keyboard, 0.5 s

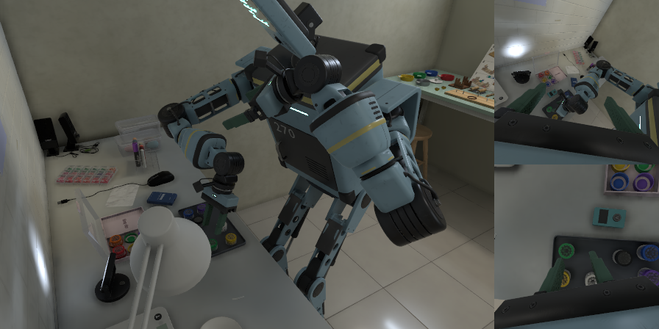R -102 698 820, -25 94 -24, -71 -1 70, 47. L -12 284 741, -70 52 48, 41 -25 88, 110. Base. Camera 763, 0 50 86, 100 -1 0

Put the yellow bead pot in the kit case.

R> d58 f6 w3 q6
